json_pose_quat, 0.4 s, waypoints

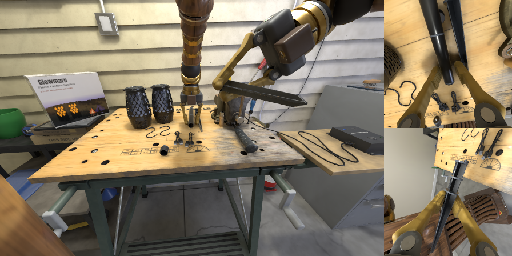R 379 169 207, -52 59 -61, 41 -45 -79, 9. L 549 393 21, 0 0 -100, 68 -74 0, 29. Camera 157 59 252, 68 57 -46, 64 -77 -1
{"right": {"position": [0.379, 0.169, 0.207], "rotation": [0.413, -0.838, -0.322, 0.152], "gripper": 0.009}, "left": {"position": [0.549, 0.393, 0.021], "rotation": [0.000, -0.932, -0.362, -0.002], "gripper": 0.029}}

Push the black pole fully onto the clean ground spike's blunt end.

{"right": {"position": [0.380, 0.170, 0.207], "rotation": [0.413, -0.838, -0.322, 0.153], "gripper": 0.000}, "left": {"position": [0.549, 0.392, 0.017], "rotation": [0.002, -0.932, -0.362, -0.001], "gripper": 0.000}}
